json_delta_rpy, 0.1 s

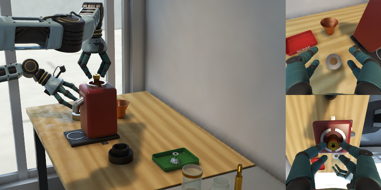R 544 6 243, 0 0 -100, -99 17 0, 31, tips 18 -23 131, 19 24 131, -19 22 131, -19 -23 131. L 545 193 86, 66 -47 -59, -58 -82 0, 72, tips 19 44 131, 19 -44 131, -19 -45 131, -19 44 131. Base. Camera -90 -1253 642, 53 78 -33, 83 -56 1

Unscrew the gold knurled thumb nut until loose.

{"right": {"position": {"x": 3.1, "y": -2.3, "z": 0.1}, "rotation": {"roll": 0.0, "pitch": 0.0, "yaw": -11.7}}}
